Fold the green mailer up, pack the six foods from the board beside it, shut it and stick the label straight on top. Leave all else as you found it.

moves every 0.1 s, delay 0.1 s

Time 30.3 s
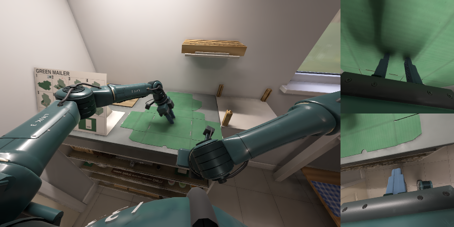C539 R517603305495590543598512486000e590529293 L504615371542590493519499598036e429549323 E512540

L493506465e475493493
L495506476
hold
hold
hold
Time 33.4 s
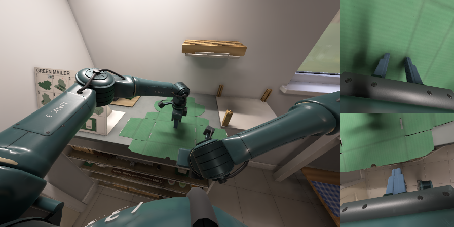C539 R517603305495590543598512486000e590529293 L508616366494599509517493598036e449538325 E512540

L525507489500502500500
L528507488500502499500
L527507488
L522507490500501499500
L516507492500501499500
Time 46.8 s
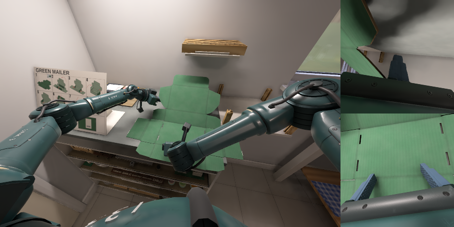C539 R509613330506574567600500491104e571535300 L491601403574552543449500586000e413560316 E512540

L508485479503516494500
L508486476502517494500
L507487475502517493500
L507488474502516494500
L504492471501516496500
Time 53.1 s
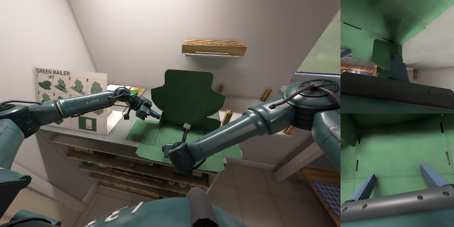C539 R509614330504575566600500494104e572535300 L487604366570570515485494599000e395554306 E512540

L520509496504498510500
L515507499504500509500
L507505499502501506500
L503501485496509502500
L505498471491518500500
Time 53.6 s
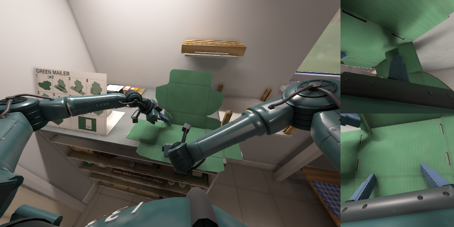C539 R509614330505575566600500493104e571535300 L496606363560577521482487598000e400551311 E512540

L516499471491520503500
L528503478493519507500
L537507488497516510500
L538509495500512511500
L524506500501506508500
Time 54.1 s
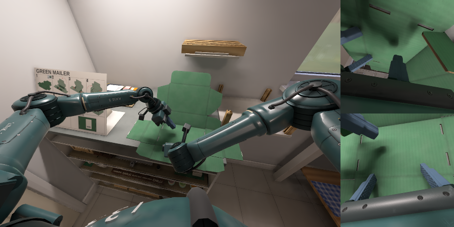C539 R509614330505575566600500493104e571535300 L507607350555583492514500599000e412552317 E512540

L508503501
hold
hold
hold
hold
hold
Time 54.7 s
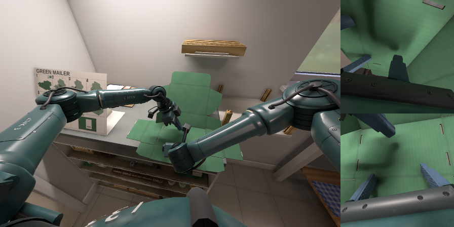C539 R509614330505575566600500493104e571535300 L513608350549587490520500598000e420551320 E512540

L499500502
Le501497501
hold
L500501501
hold
L502508502499501500540
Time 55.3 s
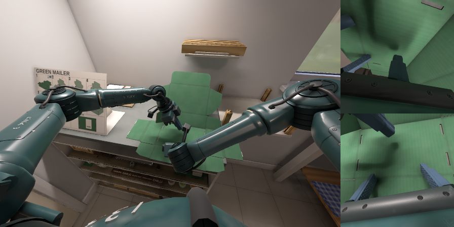C539 R509614330505575566600500493104e571535300 L513608350549587490520500598000e420550321 E512540

L506518504499502500500
L508523504
L505521503
R497510499 L498514503
R491511501 L491510504
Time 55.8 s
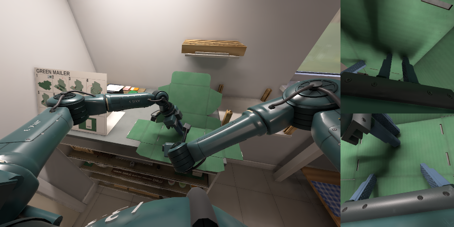C539 R509614330505575566600500493104e571535300 L516615352550586490521500598030e424554321 E512540

R482511504 L481510504
R472511509 L470510506
R467511512 L465510510500500502500
R466511513498499500500 L465510511
R470511512 L469510510
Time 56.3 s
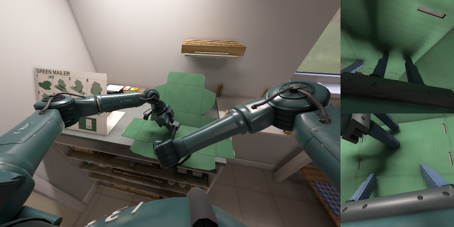C539 R498614333505575566600501492103e563537302 L505615356550586490521500598040e417555319 E512540

R477511509 L475510508
R485511506 L482510506
R492511504498499500500 L489510503
hold
hold
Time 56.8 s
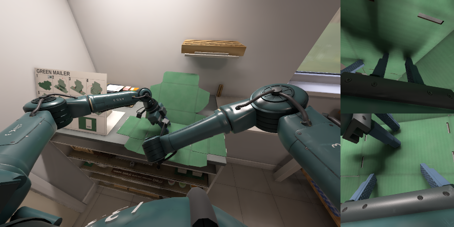C539 R491614336504575566600500493104e555539302 L497615358550586489521500598040e412555317 E512540

R499496488497502500460 L495510501500500502500
R501483473496505501460
R504482461495504503460
R506493453493501505460
R506501449492500506460
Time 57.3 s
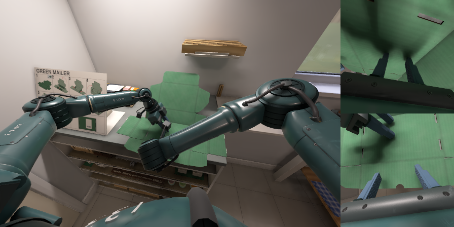C539 R492608322505580560599503488075e556535302 L497615358550586489521500598040e412555317 E512540

R506505451491500506460
R508516468490502506460
R511526486490504505460
R510526499492504504460
R507519506495503503465
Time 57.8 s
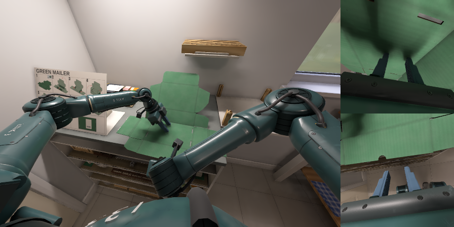C539 R496616305498588547598511484030e564540301 L497615358550586489521500598040e412555317 E512540

R505511513
R504504517
R503501516
R503500513
R502497508501499502500
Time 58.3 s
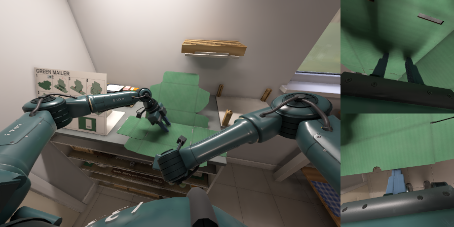C539 R499620312497590544598513482000e569543301 L497615358550586489521500598040e412555317 E512540

R501492505503498504500
R502483509506496507500
R503476514508494510500
R505472520509493512500
R505472524508493512500
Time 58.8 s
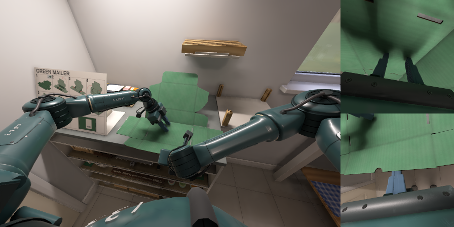C539 R500612315482584550596526491000e577540299 L497615359550586490520500598039e412554317 E512540

R506477528505495509500
R507484530503498505500
R508492531
R508497531
R507503528
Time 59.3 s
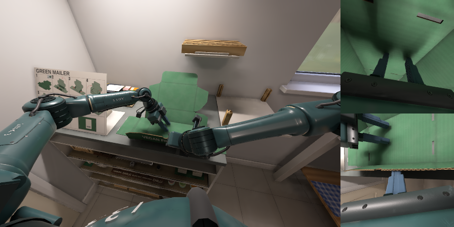C539 R503603328469578554593537499000e590536294 L497615359550586490520499598039e412554317 E512540

R507509526
R506514522e499504501
R505516518
R504514511
R502510506
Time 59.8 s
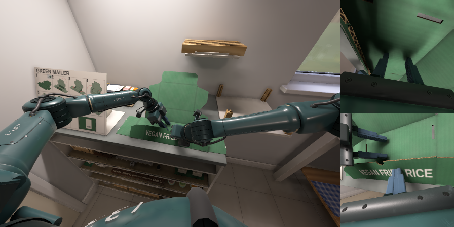C539 R505607339469578555593537499000e590537294 L497615359550586490520499598039e412554317 E512540

R502508504
hold
hold
hold
hold
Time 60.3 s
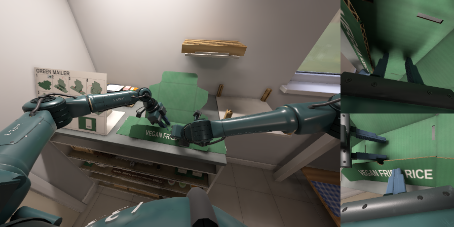C539 R506608340469578555593537499000e590538294 L497615359550586490520499598039e412554317 E512540

hold
hold
R499496492
R497488482
R494487475
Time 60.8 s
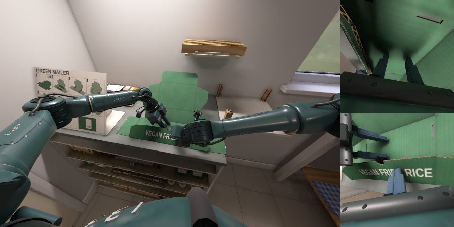C539 R505606337470578555593537499000e590537293 L497615359550586490520500598039e412554317 E512540

R493491473
R492498470
R493501468498501501500
R502494474490507506500
R514485483482514512500
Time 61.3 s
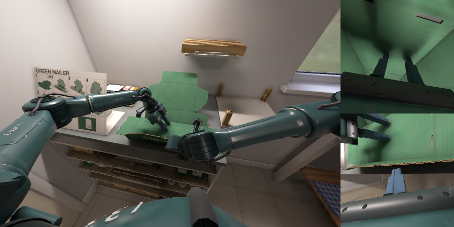C539 R502603322470579553592538496000e590536294 L497615359550586490520500598039e412554317 E512540

R520480488478518515500e533491480
R520479489477519515500e530492479
R519479490478519515500e530495477
R520481491478519515500
R522483497479520515500
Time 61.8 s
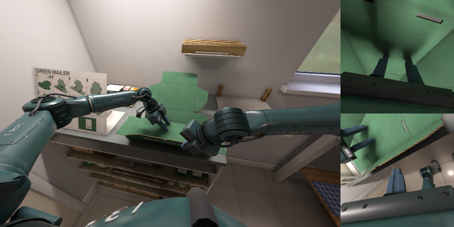C539 R513592315461586531570550450000e605533284 L497615359550586490520500598039e412554317 E512540

R524487504480522513500
R527493513481524512500
R529498522482525510500
R531501528483526509500
R532503530484527509500
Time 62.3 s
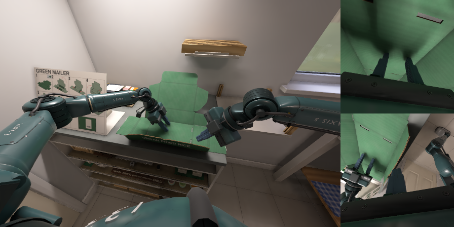C539 R527587321451585520528537412000e617536272 L497615359550586490520500598039e412554317 E512540

R533504531485527509500
R533503532485527508500e505501493
R533503534484527508500 Le500499500
R532503539485525507500
R526506547489518503500
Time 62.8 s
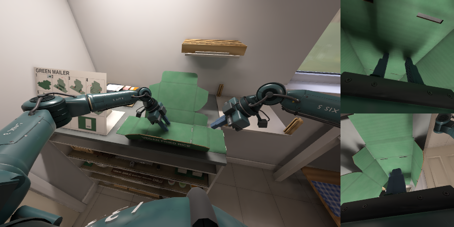C539 R545588338448583521476509403000e620538268 L497615359550586490520499598039e412554317 E512540

R519508553493511498500
R512508557496505495500
R508510557499501494500
R499520546506496492500
R492528533512493491500
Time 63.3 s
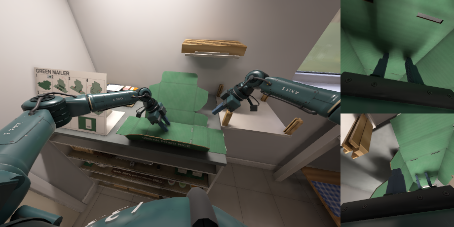C539 R553593366454586520463501407000e606541283 L497615359550586490520500598039e412553317 E512540

R493521518510494493500
R497507507
hold
hold
hold
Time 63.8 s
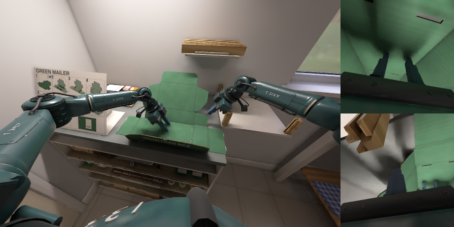C539 R551599372459587526470514406000e600544288 L497615359550586490520500598039e412553317 E512540

R500501501
hold
hold
R499501501
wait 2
R495512508
R490524515500499500500
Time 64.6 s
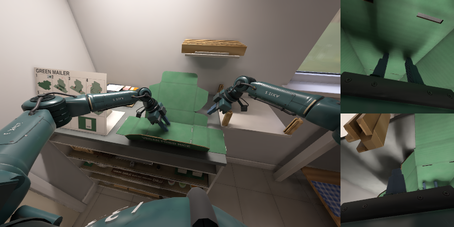C539 R551599373459587526470514406000e599544288 L497615359550586490520500598039e412553317 E512540

R487529518500498500500
R489526515
R490515496500504499500
R492503475499509499500
R491491467498511503500
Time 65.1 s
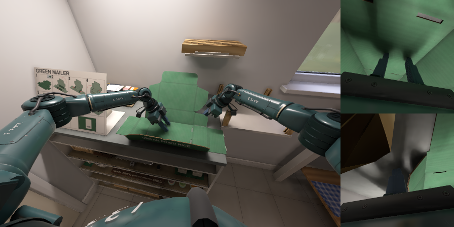C539 R545611378460588526469514406000e591551293 L497615358550586490520500598039e412553317 E512540

R485483470499510510500e531487481
R482481480501508514500
R482486489503506514500
R482491495504504514500
R482493496505504514500
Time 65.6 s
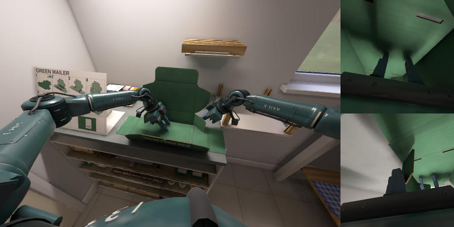C539 R538604365451580534452508412000e605546284 L497615359550586490520500598039e412553317 E512540

R479495498504505510500
R474499499503506504500
R473505500501504497500
R476509501500502491500
R485509504500501489500
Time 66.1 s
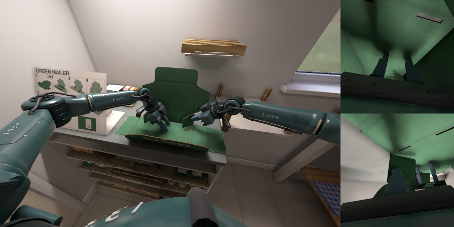C539 R527602364445571544444507418000e605547284 L496615359550586490520500598040e412553317 E512540

R493506504500501492500
R498499487498495499500
R501489463495486507500
R508483449493481509500
R516481448494481506500
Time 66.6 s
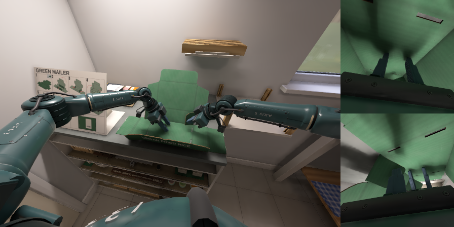C539 R523602357446576537451508413000e604544285 L497615359550586490520500598040e412553317 E512540

R524482450495483500500e529492471
R532483454495487494500e526485471
R530488454496491490500
R522495449496494488500
R509505452496496489500
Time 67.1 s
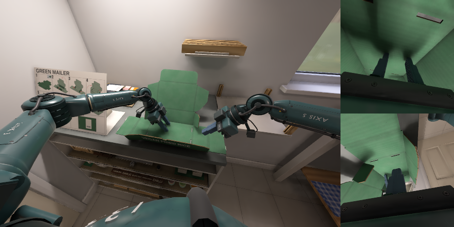C539 R535594330442580516475501403000e620541269 L497615359550586490520500598040e412553317 E512540

R499516460497498490500
R495517474498499493500
R497509490
R499503499499500499500
hold
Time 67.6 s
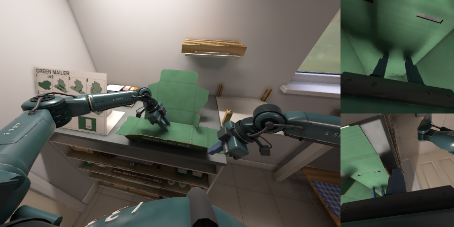C539 R536598313454588511478501402000e623538265 L497615359550586490520500598040e412553317 E512540

R500500501
R498505501
R493514502
R490521502e493505511
R490521502499500500500
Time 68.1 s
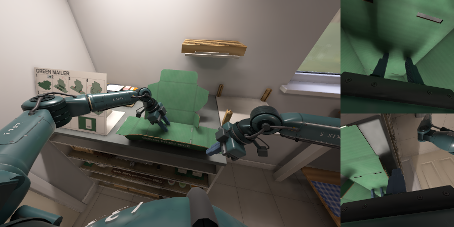C539 R535601313454588511478500402000e621539266 L497615359550586490520500598040e412553317 E512540

R495515512500500503500
R501507525501500507500
R503498534503500511500
R500493538503500513500
R491492536503500514500
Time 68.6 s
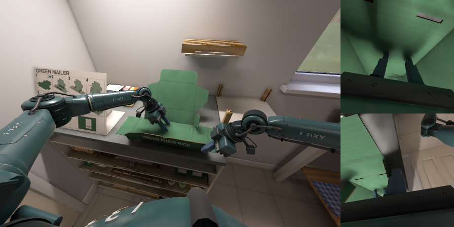C539 R533606322446583512479500402000e619544269 L497615359550586490520500598040e412553317 E512540

R480491532504500516500
R475495524503500511500
R475501518
R476505511500501497500
R480509505498501492500e481487521
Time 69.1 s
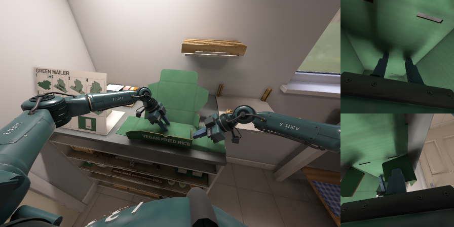C539 R524603337431570515479500402000e613552276 L497615359550586490520500598040e412553317 E512540

R485508502498500491500
R492505500499500494500
R498492505499500495500
R503473514498500493500
R497463508498500486500
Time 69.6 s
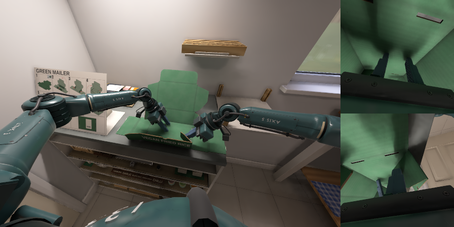C539 R517605338440579513479500402000e606546283 L497615359550586490520500598040e412553317 E512540

R486465490498501478500
R479478474505502475500
R479492468515503477500
R480501466521503481500
R479503466523503483500
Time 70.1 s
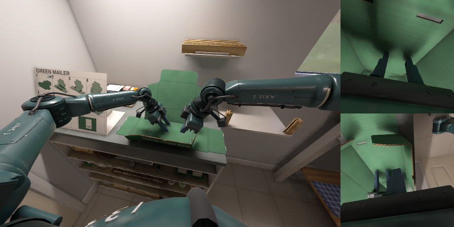C539 R511591331472593522478516404000e593523290 L497615359550586490520500598040e412553317 E512540

R484502475517502488500
R493501490508501495500
hold
hold
R499501501500500500540 L499507497500500501460
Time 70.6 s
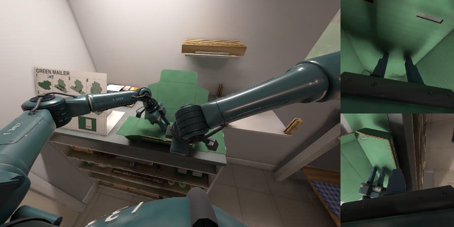C539 R504592321489589545481543412000e578512292 L497615359550586490520500598040e412553317 E512540

R499501501500500500540 L502490494500501501500
R500500500499500500540 L502473491500501500500
R501500500499500500540e500497499 L486468495499498495500
R500500500500500500536e499497499 L463477497498494489500
L450483499498492486500
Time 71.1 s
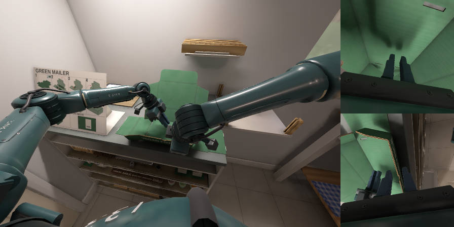C539 R504592321489589544481542411029e578511292 L495607356552585490520500598009e407550315 E512540

R499500500 L449484499498493488500
L450484495499498493500
R501502501 L450484489500502499500
R501511505 L450485483500506505500
R502521509 L452487477501508509500
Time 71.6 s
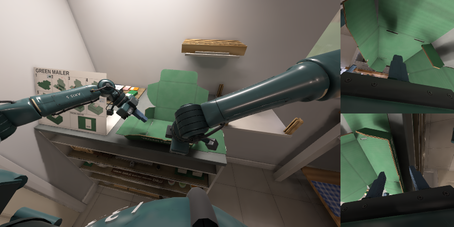C539 R504592321489589544481542411056e578511292 L468597353565576492512499599000e386549298 E512540

R502526511 L459493467501507511500
R502524511 L467500460501504512500
R502520509 L479511459501502511500
R502516507 L491520465501501508500
R501512506 L498516480501500505500
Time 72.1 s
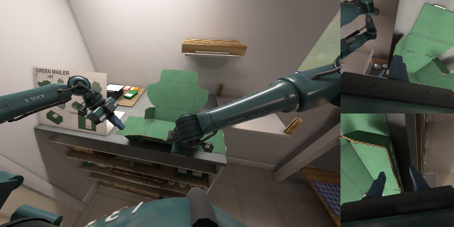C539 R505604326489589544481542411056e577519295 L448595336549586489521500598000e375545282 E512540

R501510504e498504502 L500506493500500502500
hold
hold
R500500500
hold
hold
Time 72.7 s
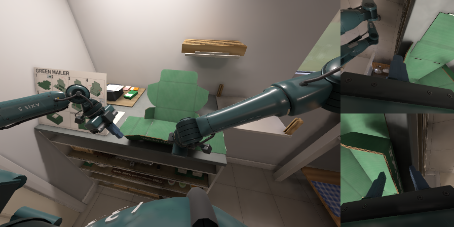C539 R506608328489589544481542411056e576522296 L448599331546588489522501598000e374545279 E512540

hold
hold
L500500499
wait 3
R500500500500500501460
R500500500500500501460
R501500500500500500460
